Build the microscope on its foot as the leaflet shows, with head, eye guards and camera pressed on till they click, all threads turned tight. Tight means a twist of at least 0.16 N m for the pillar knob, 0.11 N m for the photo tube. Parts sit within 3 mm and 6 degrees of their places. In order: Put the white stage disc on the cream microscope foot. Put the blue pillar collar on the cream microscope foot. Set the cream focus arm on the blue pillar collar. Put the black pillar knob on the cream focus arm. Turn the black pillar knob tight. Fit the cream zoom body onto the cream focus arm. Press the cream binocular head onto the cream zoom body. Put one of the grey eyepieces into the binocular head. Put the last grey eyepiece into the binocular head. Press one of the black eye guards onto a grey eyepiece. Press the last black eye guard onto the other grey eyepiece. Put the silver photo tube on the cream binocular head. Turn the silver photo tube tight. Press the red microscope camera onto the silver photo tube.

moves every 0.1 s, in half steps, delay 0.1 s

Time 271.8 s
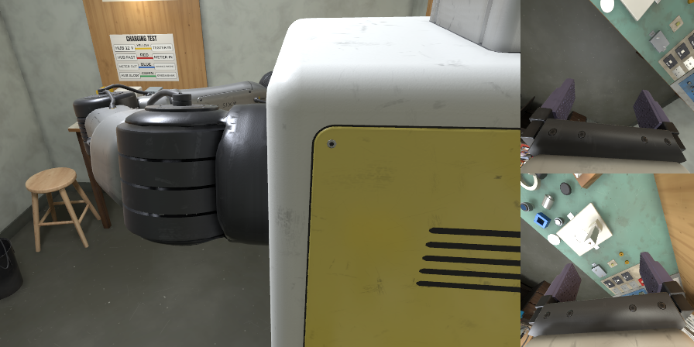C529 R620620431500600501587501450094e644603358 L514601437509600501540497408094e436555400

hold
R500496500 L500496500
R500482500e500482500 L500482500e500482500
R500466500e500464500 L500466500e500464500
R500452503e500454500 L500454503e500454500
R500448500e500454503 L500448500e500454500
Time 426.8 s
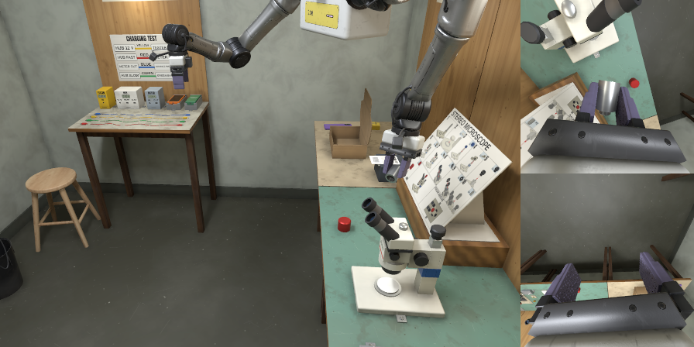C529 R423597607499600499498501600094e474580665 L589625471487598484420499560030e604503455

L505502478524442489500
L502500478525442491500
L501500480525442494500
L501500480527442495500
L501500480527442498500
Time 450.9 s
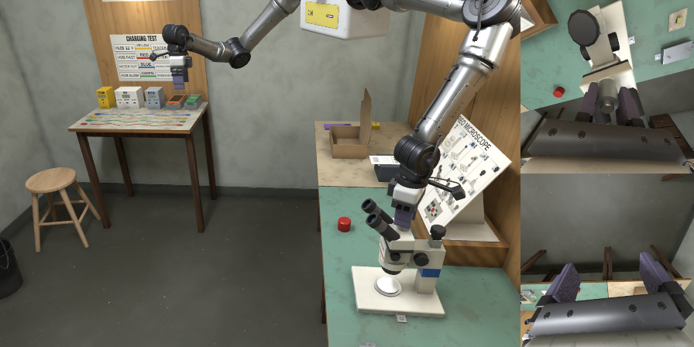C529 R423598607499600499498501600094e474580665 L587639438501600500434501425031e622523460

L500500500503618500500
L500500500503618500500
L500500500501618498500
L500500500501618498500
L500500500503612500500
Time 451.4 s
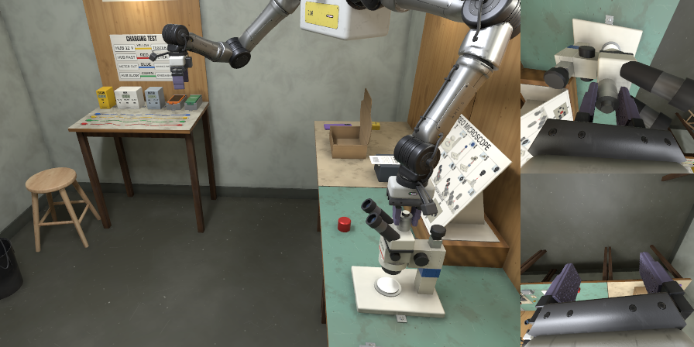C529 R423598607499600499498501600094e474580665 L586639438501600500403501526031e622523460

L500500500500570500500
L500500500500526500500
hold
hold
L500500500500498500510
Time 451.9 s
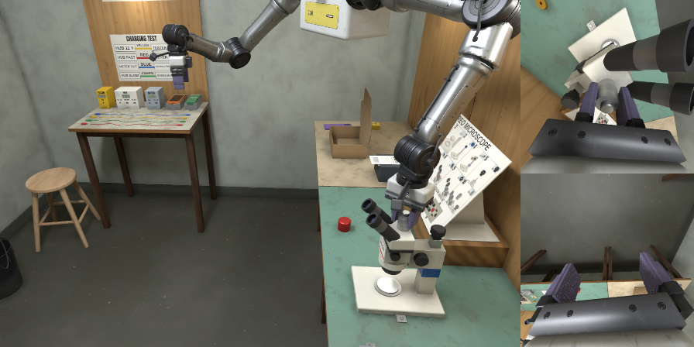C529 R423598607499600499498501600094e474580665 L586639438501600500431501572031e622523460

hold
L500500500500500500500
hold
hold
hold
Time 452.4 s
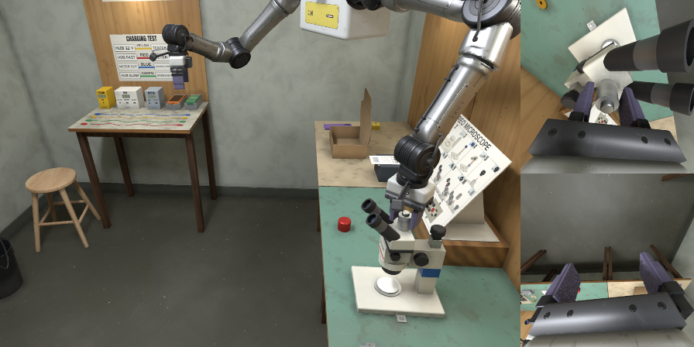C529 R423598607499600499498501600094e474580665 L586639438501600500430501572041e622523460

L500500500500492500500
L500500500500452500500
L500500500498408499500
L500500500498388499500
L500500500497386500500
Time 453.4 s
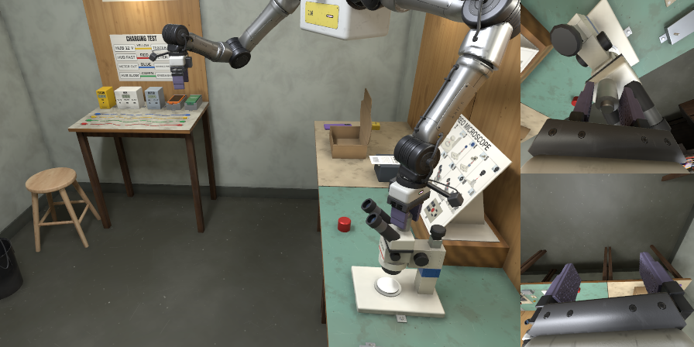C529 R423598607499600499498501600094e474580665 L587639438501600500427501432041e622523460

L500500500498384499500
L500500500499384502500
L500500500499384502500
L500500500498384499500
L500500500498384499500
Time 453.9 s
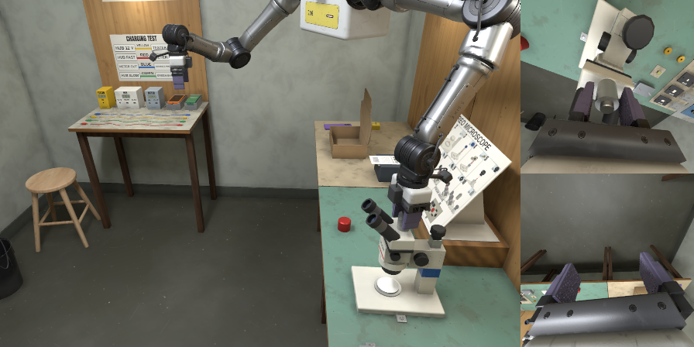C529 R423598607499600499498501600094e474580665 L587639438501600500526499403041e622523460

L500500500499384502500
L500500500499386502500
L500500500498386499500
L499500502498384499500
L499500502497384500500
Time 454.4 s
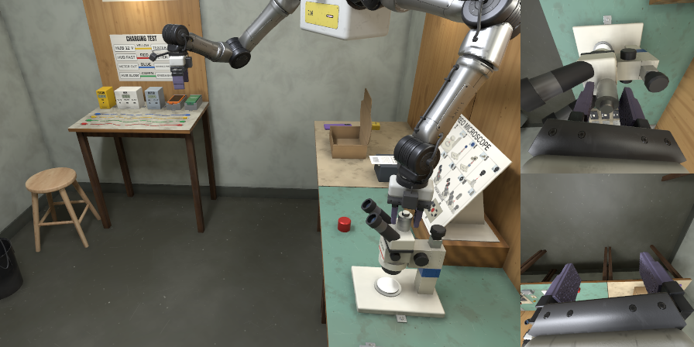C529 R423598607499600499498501600094e474580665 L587639438502600500597498477041e622523460

L500500500497384500500
L501500498499384502500
L500500500499392502500
L500500500500432500500
L500500500500476500500
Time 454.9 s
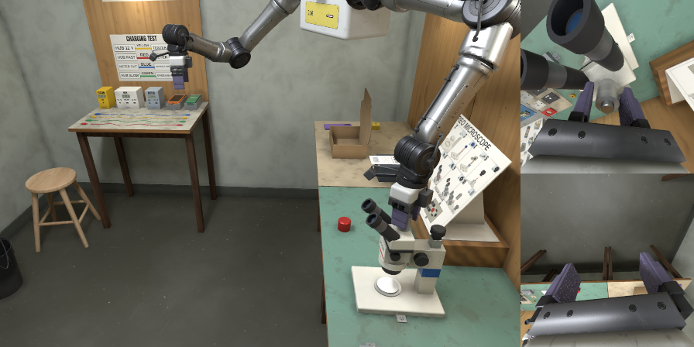C529 R423598607499600499498501600094e474580665 L587639438501600500570499571041e622523460

L500500500
hold
L500500500500500500487
L500500500
hold
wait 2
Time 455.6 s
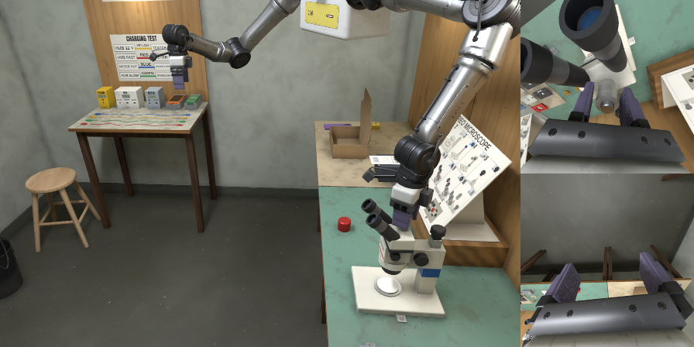C529 R423598607499600499498501600094e474580665 L587639438501600500567499575037e622523460

hold
L500500500500510500500
L500500500500550500495
L500500500501594498500
L500500500501614498500
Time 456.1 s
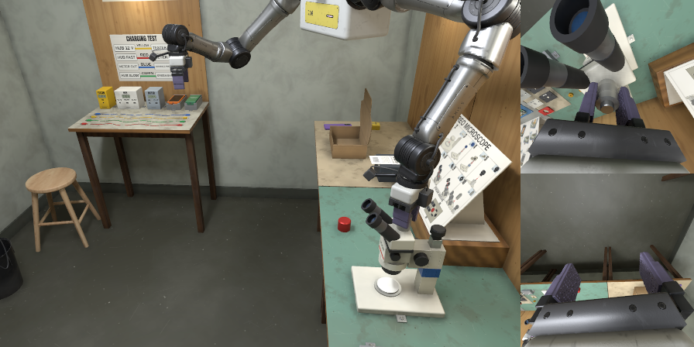C529 R423598607499600499498501600094e474580665 L587639438501600500578499563031e622523460

L500500500500616500500
L500500500501618498500
L500500500501618498500
L500500500502618501500
L500500500503618500500
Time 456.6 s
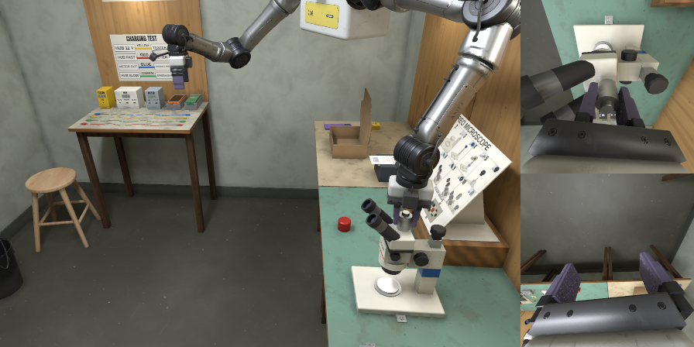C529 R423598607499600499498501600094e474580665 L586639438502600500592499461031e622523460

L500500500500618500500
L500500500502618501500
L500500500503618500500
L500500500501620498500
L500500500503618500500
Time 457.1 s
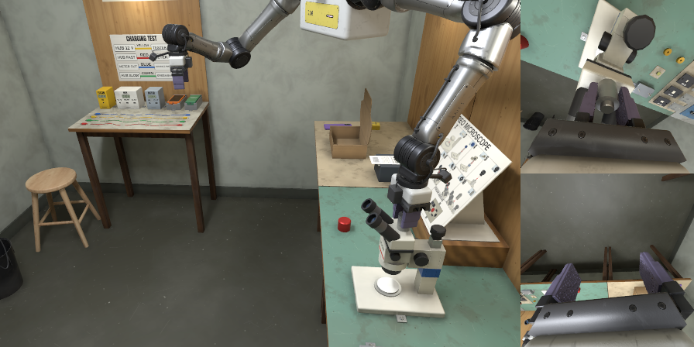C529 R423598607499600499498501600094e474580665 L586640438501600500506500400031e622523460

L500500500503618500500
L500500500502618501500
L500500500502618501500
L500500500501618498500
L500500500501618498500
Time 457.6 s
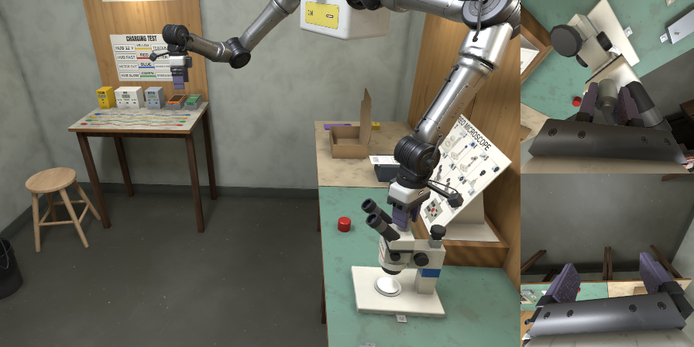C529 R423598607499600499498501600094e474580665 L587640438501600500413501451031e622523460

L500500500503618500500
L500500500503614500500
L502500501500590500500
L502500501500562500500
L502500501501544498500
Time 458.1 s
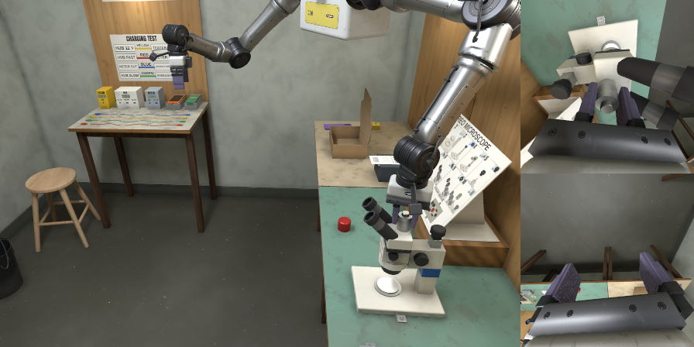C529 R423598607499600499498501600094e474580665 L586640438501600500412501547032e622523460

L500500500501534498500
L500500500500528500500
L500500500500520500500
L500500500500512500500
hold
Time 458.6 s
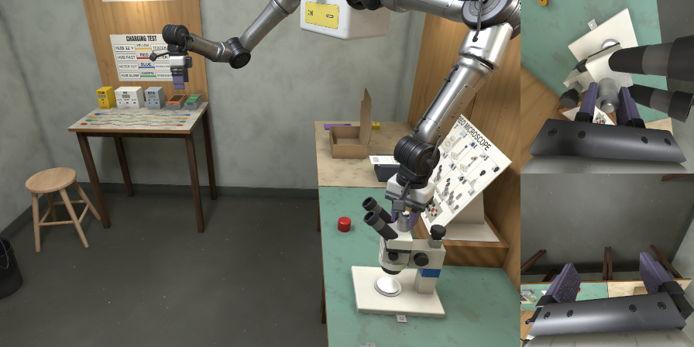C529 R423598607499600499498501600094e474580665 L587640438502600500429501570031e622523460

hold
L500498500500500500500
L500496500500498500500
L500494500500492500500
L503494500500486500500
hold
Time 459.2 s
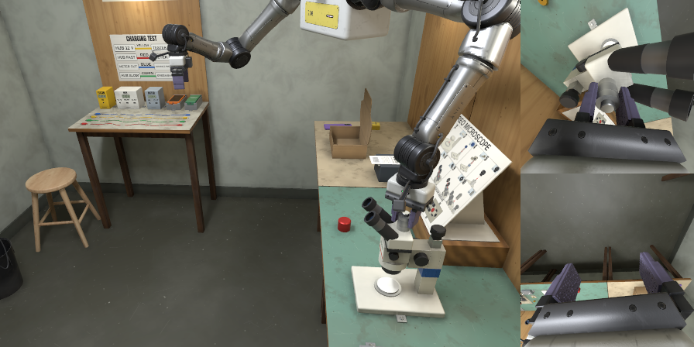C529 R423598607499600499498501600094e474580665 L587640438502600500427501568031e622523460

L501496498500496500500
L501498498
L501500498500500500514
hold
hold
hold
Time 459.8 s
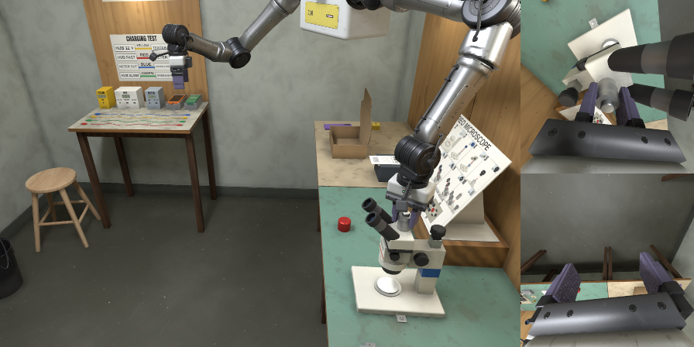C529 R423598607499600499498501600094e474580665 L587640438501600500425501566036e622523460

hold
hold
hold
hold
L499478502
L498456506500500500521
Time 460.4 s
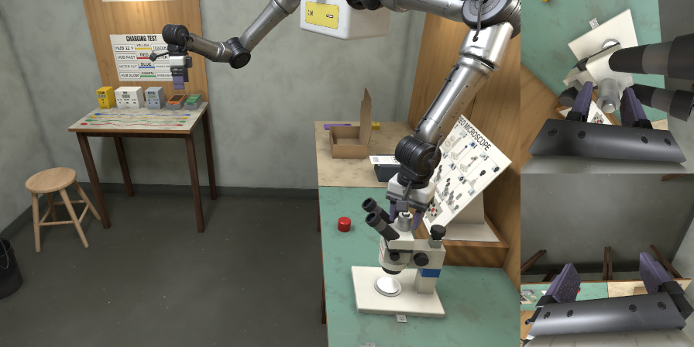C529 R423598607499600499498501600094e474580665 L587639438501600500425501566045e622523460

L494450523
L488460554
L481480582
L476494598
L476500604
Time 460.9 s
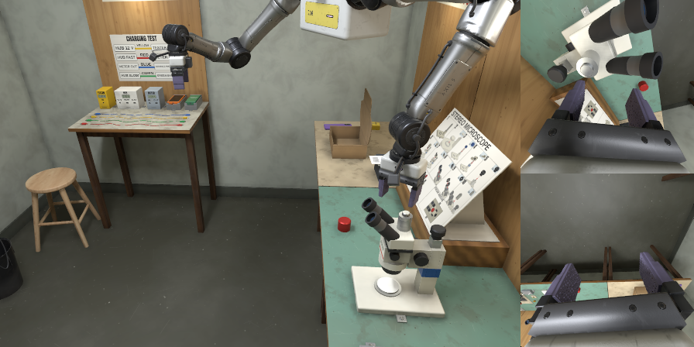C529 R423598607499600499498501600094e474580665 L584630451502600500425501566066e619510458

L477500597
L482500575
L487500551
L495500526
hold
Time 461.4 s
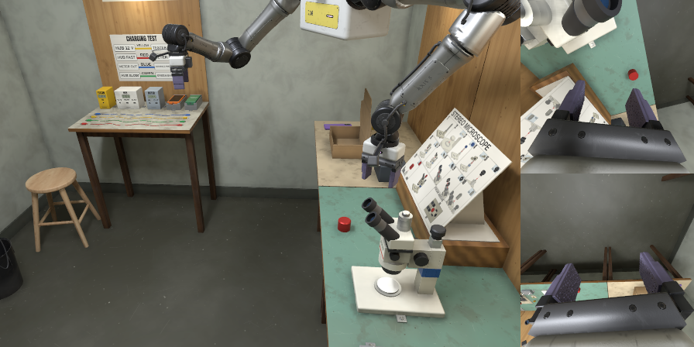C529 R423598607499600499498501600094e474580665 L579629472501600500425501566066e621514459

L500500500
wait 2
L499502502
L495508503500500503500
L489516507501502506500
L484522510501504506500
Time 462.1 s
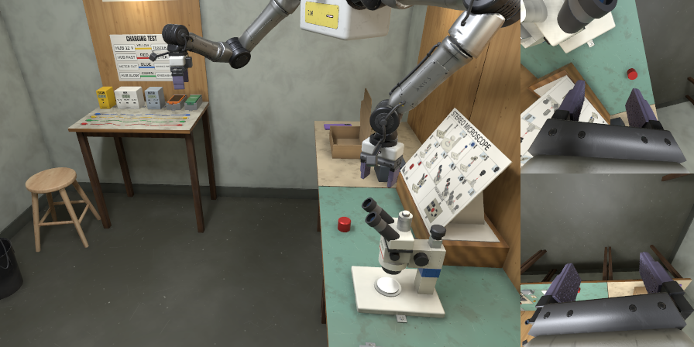C529 R423598607499600499498501600094e474580665 L578630472501600500425501566066e621516459

L477528513499504507500
L475536516498504512500
L471542520497506513500e514562514
L466544524497506513500e519572521
L465548525499504514500e525580530
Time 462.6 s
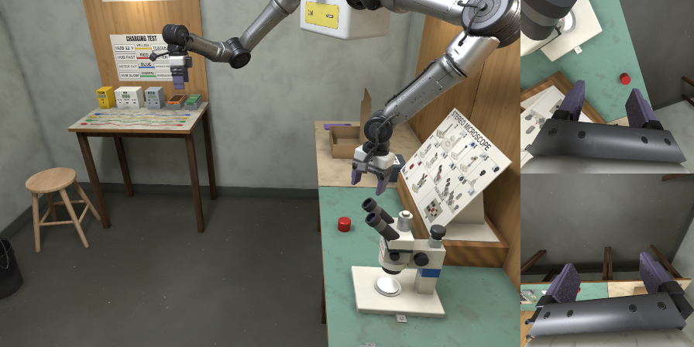C529 R423598607499600499498501600094e474580665 L572639476492600499428495569066e624528461

L463550527496502518500e527584537
L465552528495500516500e525588543
L465552531493498515500e524588550
L468552531492496517500e524588560
L474554533492494514500e525588568
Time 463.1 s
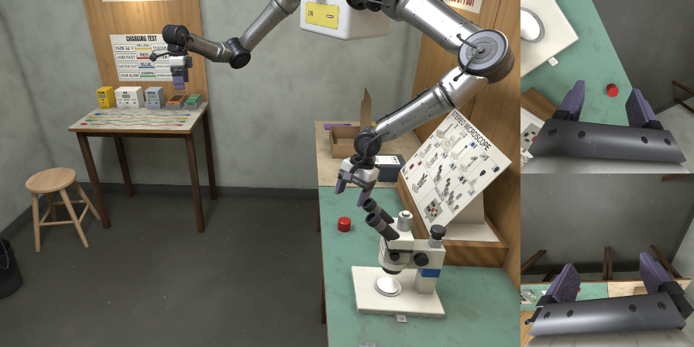C529 R423598607499600499498501600094e474580665 L563652484478597496430487571066e630551471

L480552532490492513500e524586575
L484550530490492510500e524580583
L492548529489490507500e522574589
L500546533491488505500e519566592
L507544533490486503500e517558595
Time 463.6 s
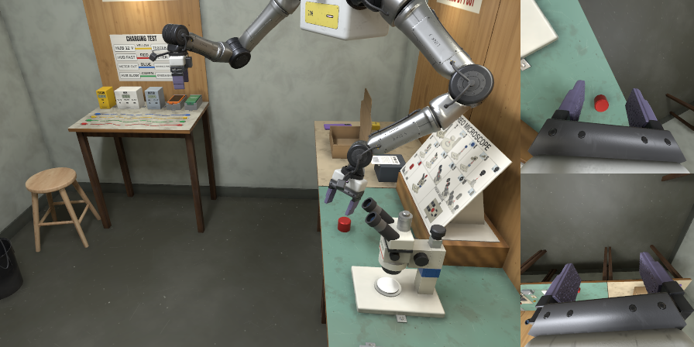C529 R423597607499600499498501600094e474580665 L558667492469594485427486567066e636573492

L512542533490486500500e514552595
L515540532491486498500e509544591
L520538533492488497500e506536589
L522534533492488494500e505530583
L525530533494488495500e503524577
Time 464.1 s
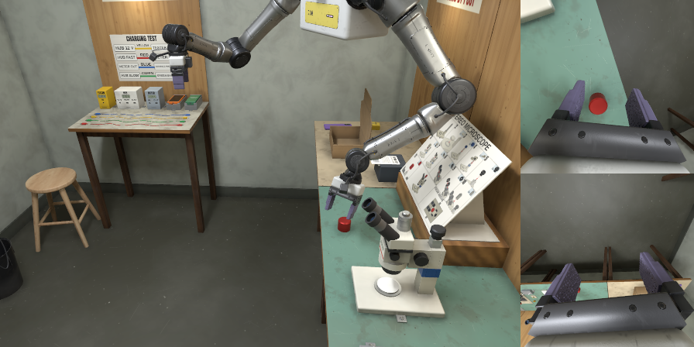C529 R423597607499600499498501600094e474580665 L561678501472592474419491558066e640587517

L525524530495490493500e502518568
L523520526495492493500e500512558
L517516524497494495500e500510546
L514512518498494496500e498506534
L510510510e499504524
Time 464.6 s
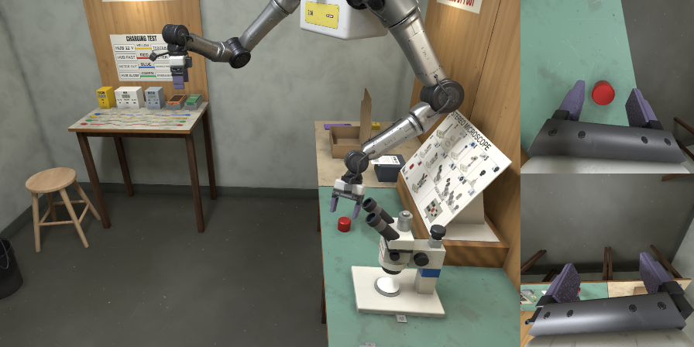C529 R423598607499600499498501600094e474580665 L567685509479592468414499551066e640591534

L505504504
hold
hold
hold
L497518498
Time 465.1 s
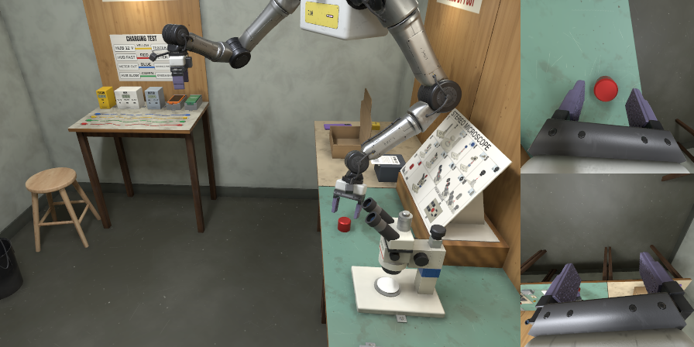C529 R423598607499600499498501600094e474580665 L569686510481592467413500550066e640592537

L497536495
L495540493501500498500
L497536495
L497530495
L498524496
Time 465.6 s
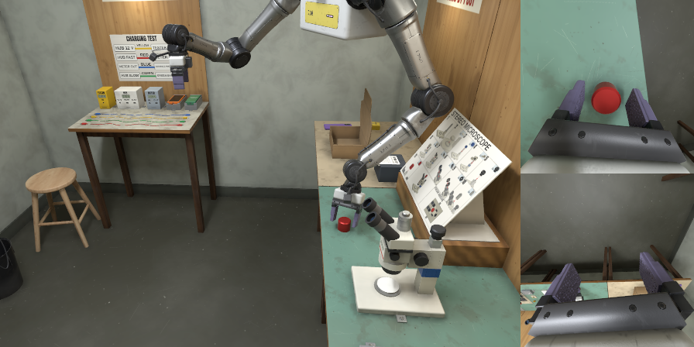C529 R423598607499600499498501600094e474580665 L568695509481593467413500550066e635595537

hold
L500504500
hold
L500500500500500500460
L500498500500500500460
L500500500500500500460
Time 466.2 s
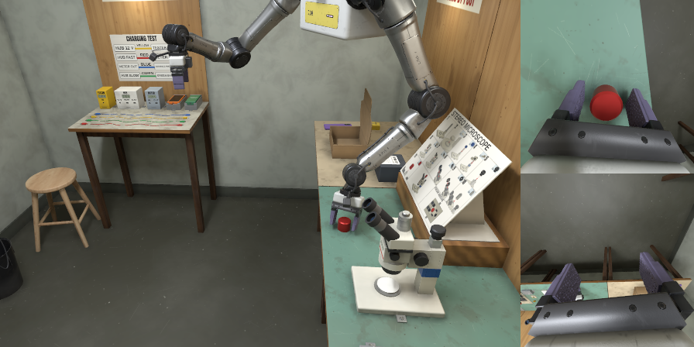C529 R423598607499600499498501600094e474580665 L567697509481593468413500550066e632596537

L500500500
L500500500500500500460
L500500500500500500460
L500500500500500500490
L500500500500500500490
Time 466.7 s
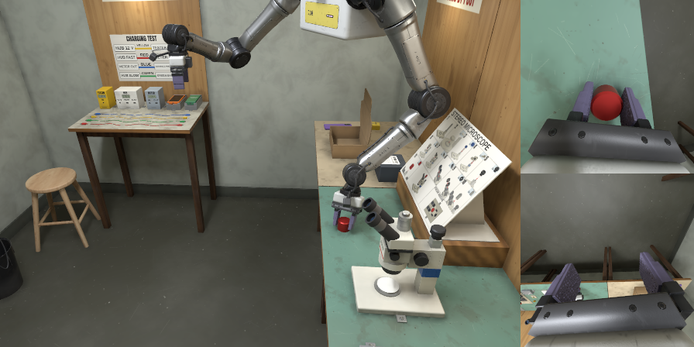C529 R423598607499600499498501600094e474580665 L567697509481593468413500550043e632596537

L500500500498500499490
hold
hold
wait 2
L500474500
L500444500
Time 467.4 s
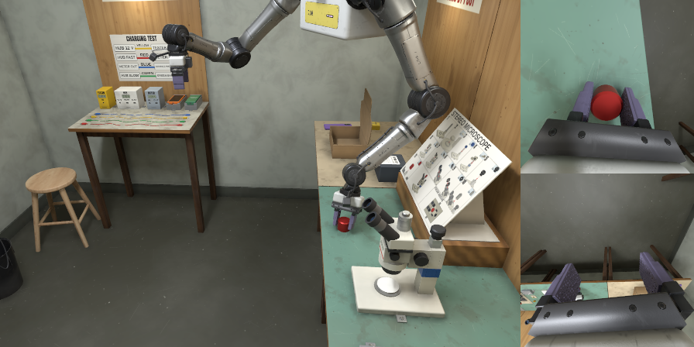C529 R423598607499600499498501600094e474580665 L567696509482593467413501550043e632596537

L504414495500498500500e550468491
L504394488500496500500e556462488
L506386477500492500500e553458481
L509384463499488502500e545458475
L513390449499482502500e539460470
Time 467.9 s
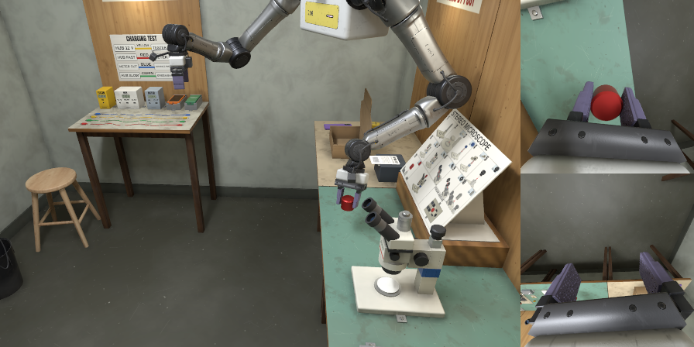C529 R423597607499600499498501600094e474580665 L569670505483593466411501546043e645588533

L518398435500476500500e530466468
L519406421500472500500e522470466
L521414412498468499500e513474464
L525424405498466499500e507480462
L525432400500464500500e501486463
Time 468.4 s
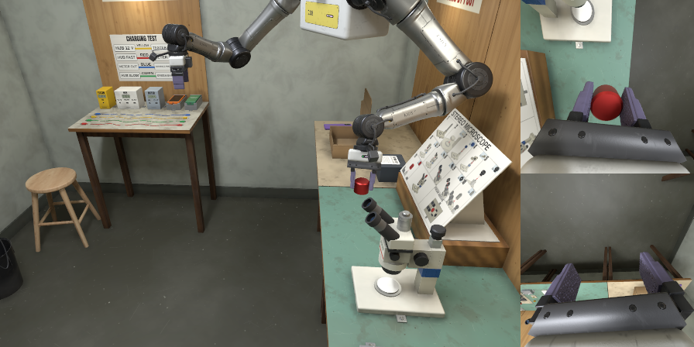C529 R423597607499600499498501600094e474580665 L574644486492593463403501522043e653578524

L528438397500462500500e496490463
L528442394498462499500e490492461
L529446393498462499500e484496459
L529448393498460499500e479498455
L530452394498460499500e473500453
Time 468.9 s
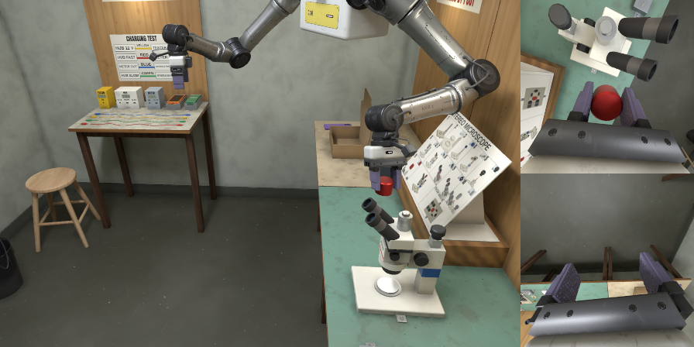C529 R423598607499600499498501600094e474580665 L581628457506593463401501487043e651575514

L528458397498462499500e470500454
L522478418498470499500
L516500444498480499500
L510516472500488500500
L502522491500496500500
